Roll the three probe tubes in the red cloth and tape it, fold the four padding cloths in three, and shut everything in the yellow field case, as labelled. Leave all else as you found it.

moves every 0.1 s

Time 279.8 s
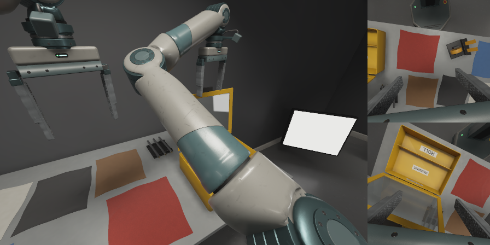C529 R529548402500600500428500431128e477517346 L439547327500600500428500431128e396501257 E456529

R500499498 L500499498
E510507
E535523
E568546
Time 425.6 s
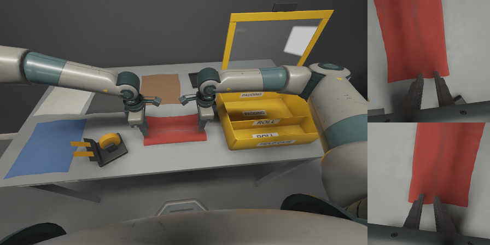C555 R520644343500600500491500600024e604571335 L455644338500600499509499400026e380543318 E494554

hold
hold
R500504499500500500504 L500504500500500500503
R500509500500500500507 L500510500500500500506
R500517500 L500518501
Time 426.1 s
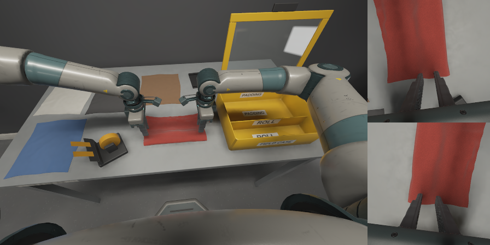C555 R519645343500600500491500600031e604572335 L455645338500600499509499400026e380544319 E494554

R500522501 L500522501e505514504
R500522500 L500522500e503513503
R500519499 L500519500e504511503
R500512499 L500513499
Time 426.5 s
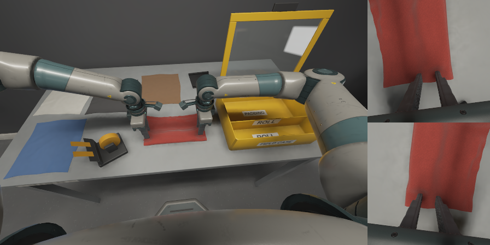C555 R519651344500600500491500600031e603576334 L455651338500600499509499400032e381548319 E494554

R500507499500500500496 L500507498501500500496
R500503498
R500502497500500500496 L500502497501500500495
L500502496
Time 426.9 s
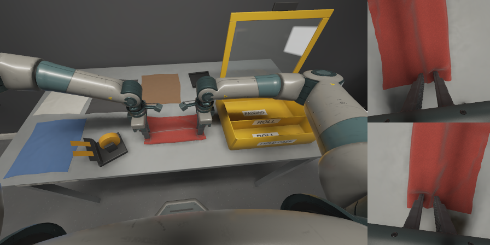C555 R519652344500600500491500600024e603576335 L455652338500600500509500400023e381548320 E494554

R501502496501500500496 L500502496500500500497
R501502496 L500502496
R501502495500500500496 L500502496500500500495
R501502495 L500502495
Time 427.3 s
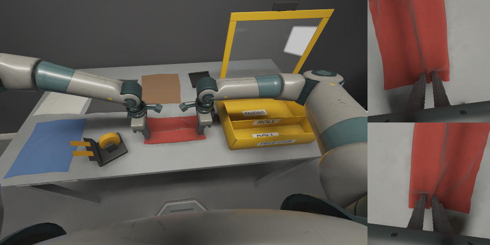C555 R519652343500600500491500600015e603577334 L455652338500600500509500400015e381548320 E494554

R501502495500500500496 L500502495500500500496
R501502495 L500502495
R501502495500500500497 L500502495500500500497
R501502495 L500502495
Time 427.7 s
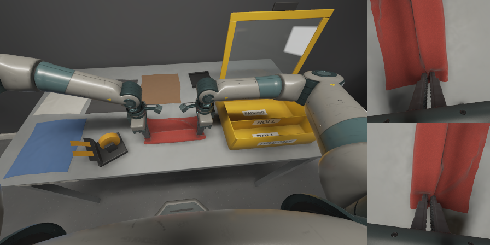C555 R519652342499600500491500600008e604577334 L455652337500600500509500400008e381548320 E494554

R501502495500500500497 L500502495500500500497
R501502495 L500502495
R501502495500500499504 L500502495499500500504
hold
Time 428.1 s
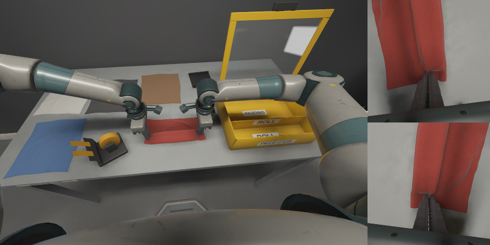C555 R519652341499600501491499600005e604577334 L456652336500600500509500400004e380548319 E494554

hold
R501502497500500500497
L499502497500500500495
hold
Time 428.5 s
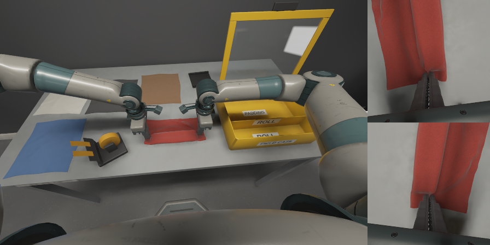C555 R519652341500600501491499600003e604577334 L456652335500600500509500400002e380548319 E494554

hold
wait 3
R501500497 L500501498
R501499497 L500499498
R501495497 L500496498
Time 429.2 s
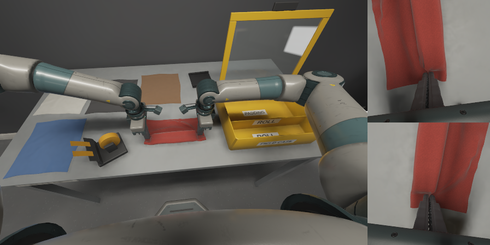C555 R519652340499600501491499600003e604577334 L456652335501600500509500400002e380548319 E494554

R501492498 L500492497
R501488497 L500489497
R501487497501500500500 L500486497501500501500
R501486497502500500500 L500486496502500501500
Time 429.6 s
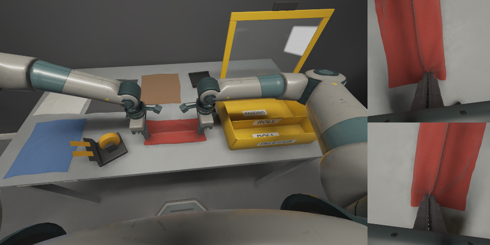C555 R520649339500600501491499600003e604576334 L456649334500600500509500400002e380547319 E494554

R501487497503500500500 L500487496503500501500
R500489497 L500489497
R500492497 L500492497502500500500
hold
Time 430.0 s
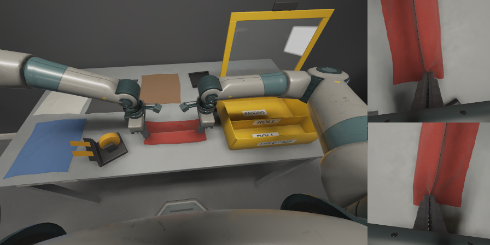C555 R520646339499600503491497600003e605574334 L456646334500600502509502400002e379545318 E494554

R500497498
hold
hold
hold
R500498499501500500500 L500498499501500500500
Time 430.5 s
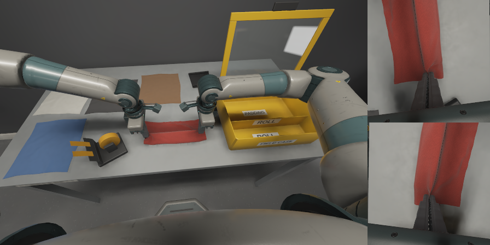C555 R520646339500600503491497600003e605574334 L456645333500600503509503400002e379544318 E494554

R500496498502500500500 L500496498
R500493498503500500500 L500493498503500500500
R500491497504500500500 L500491497504500500500
R500489497504500500500e502493501 L501489497504500500500
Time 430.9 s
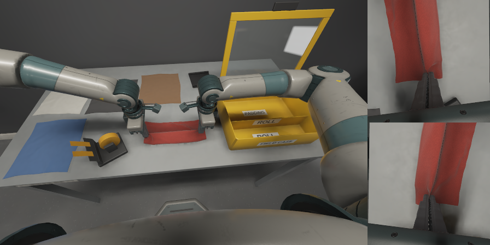C555 R520644338499600506491494599003e605573334 L456644333500600505509505401002e379544318 E494554

R501489497504500500500e501492501 L500488497504500501500
R501490498504500500500e501493501 L500489498504500501500
R501492499e501495501 L500492498
hold
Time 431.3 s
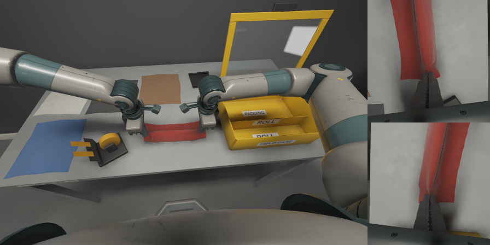C555 R520642338499600510491490599003e605571335 L456642333499600509509509401002e378542318 E494554

hold
hold
hold
hold
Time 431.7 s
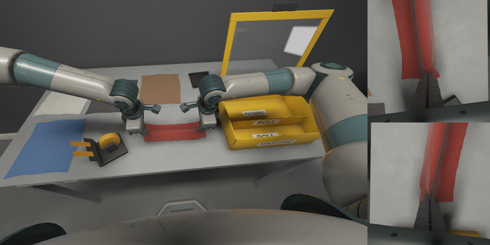C555 R520641338499599510491490599003e605571335 L456641333499600510509510401002e378542317 E494554

hold
hold
hold
hold
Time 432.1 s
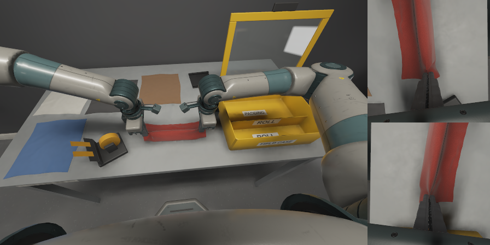C555 R520641338499599510491490599003e605571335 L456641333499600510509510401002e378542317 E494554

hold
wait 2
R500498499 L500498500
R500497500501500500500 L500497500501500500500
R500495501 L500495502
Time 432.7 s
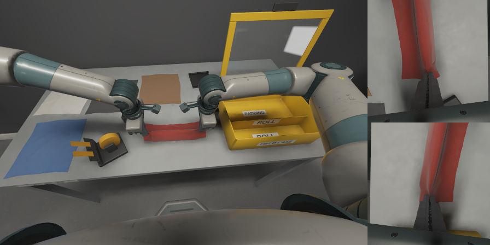C555 R520641338499599510491490599003e605571335 L456641333499600510509510401002e378541317 E494554

R499493502 L500494503
R499492504502500501500 L500492505502500500500
R499491506503500501500 L499492506
R500492507504500501500 L499492508503500500500
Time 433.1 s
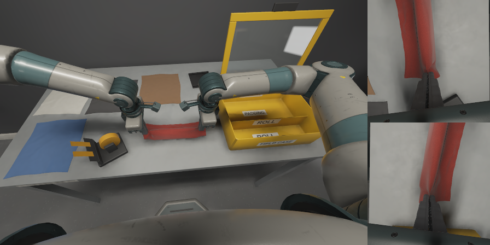C555 R520639339499599511491488599003e605570335 L456639334499599511509511401002e378540317 E494554

R500493507505500500500 L499493509504500500500
R500496503505500500500 L499495506505500501500
R500499499505500500500 L500498501506500501500e501499501
R500501494505500501500 L500501495506500501500
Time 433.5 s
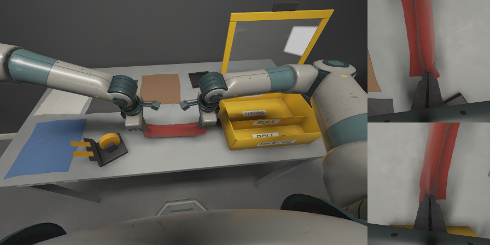C555 R520638341499599516491484598003e605569335 L455638337499599515509515402002e378540317 E494554

R501503490505500501500 L501503491506500501500
R501503489505500501500 L501504490505500500500
R501504489505500500500 L502504489505500500500
R501504489504500500500 L501503489504500500500
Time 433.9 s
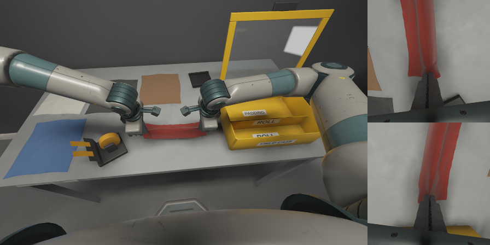C555 R520639338498598522491478597003e605571335 L456639334498598521509522403002e378541317 E494554

R501504489503500500500 L501503489504500500500
R501503489503500500500 L501503489503500500500
R501503489503500500500 L501503489503500500500
R501503490504500500500 L501503489503500501500e505504504
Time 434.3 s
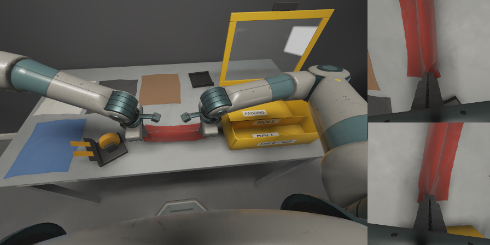C555 R520640335498597525491475596003e604573335 L456640331498597525509525404002e379543318 E494554

R501503490504500500500 L501503490504500501500
R501504490 L501504491
R501505490503500501500 L501504490503500500500
R501505491503500501500 L501505491503500500500
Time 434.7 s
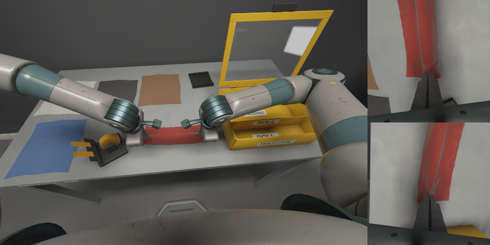C555 R520642333497596529492471595003e604576334 L456642329498596528509528404002e380545319 E494554

R501505491504500500500 L501506491504500500500
R501506492503500500500 L501506491
R500507492503500500500 L501507492503500501500
R500507492503500500500 L500507492503500501500
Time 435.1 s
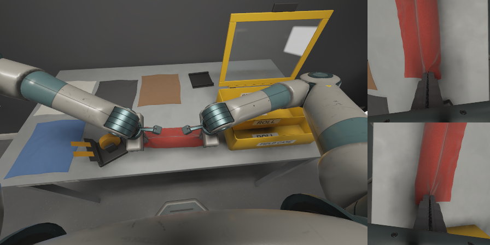C555 R521644330497595532492468594003e603578334 L456644326497595532509532406002e381549320 E494554

R500507493503500500500 L501508492503500500500
R501507494 L501508494503500500500
R501508494502500500500 L501508494
R501508495 L500508495502500500500
